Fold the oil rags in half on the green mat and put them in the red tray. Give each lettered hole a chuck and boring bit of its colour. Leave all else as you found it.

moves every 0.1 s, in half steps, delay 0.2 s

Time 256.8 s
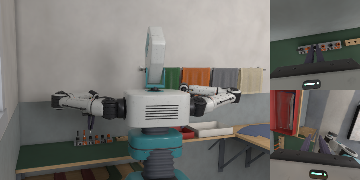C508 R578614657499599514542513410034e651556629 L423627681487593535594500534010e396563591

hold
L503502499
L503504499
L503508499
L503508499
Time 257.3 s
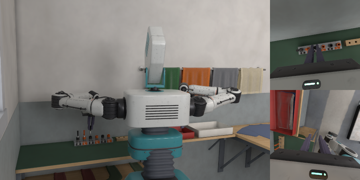C508 R578614657499599514542513410034e651556629 L423628681487593535594500534010e396563591

L501510498500498500500
L500512500
L500512500
L500512500
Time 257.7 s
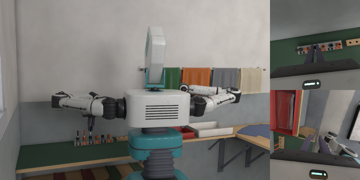C508 R578614657499599514542513410034e651556629 L423630681487593535594500535010e396563591

L500512500
L500512500
L500510500
L500510500
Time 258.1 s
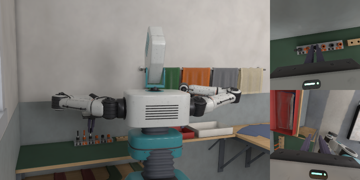C508 R578614657499599514542513410034e651556629 L423633681487593535594500535010e396564591

L500510500
L500510500
L500508500
L500508500
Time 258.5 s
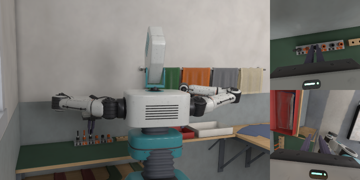C508 R578614657499599514542513410034e651556629 L423635681487593535594500535010e396565592

hold
hold
L500504500
L500500500500500500515
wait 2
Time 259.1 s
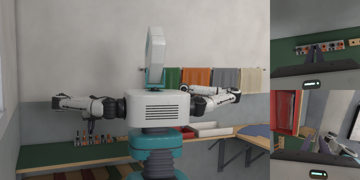C508 R578614657499599514542513410034e651556629 L423635681487593535594500535010e396566592

hold
hold
hold
hold
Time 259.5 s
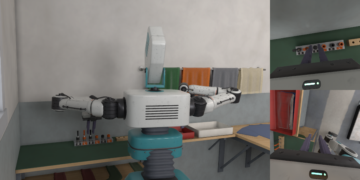C508 R578614657499599514542513410034e651556629 L423635681487593535594500535025e396566592

hold
hold
L505494487
L510486474
